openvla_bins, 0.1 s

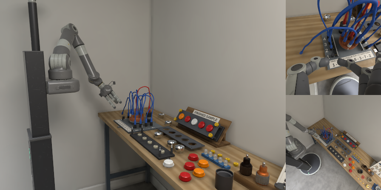R -210 61 1835, 64 72 25, 18 17 -97, 21, tips 0 -23 157, 30 125 157, 0 21 160, -30 124 157. Base. Camera 558, 1 -98 -18

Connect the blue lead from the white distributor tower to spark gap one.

119 122 145 124 115 143 34 128 128 128 128 128 128 128 128 128 128 128 128 128 128 128
